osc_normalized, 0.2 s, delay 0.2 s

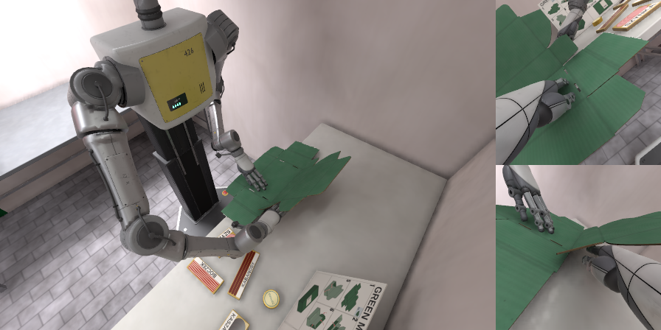R 482 17 801, -1 26 -97, -2 97 26, 39, tips 30 104 101, 29 153 108, 5 166 110, -19 156 105. L 236 129 783, 6 -1 -100, -99 11 -6, 45, tips 30 -102 104, 28 -156 103, 4 -171 103, -19 -159 102. Base. Camera 725 -344 1723, -45 45 -77, 75 66 -5

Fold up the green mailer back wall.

[-0.062, -0.018, 0.056, -0.103, -0.007, -0.007, 0.23, 0.000, 0.000, 0.000, 0.005, 0.007, -0.016, 0.000, 0.000, 0.000, 0.000, 0.000, 0.000, -0.001, -0.002, 0.001, 0.000, 0.000, 0.000, 0.51, 0.000, 0.000, 0.000, 0.000, 0.000, 0.000, 0.000, 0.020, 0.017, 0.000, 0.006, 0.004, 0.000, 0.000, 0.000]
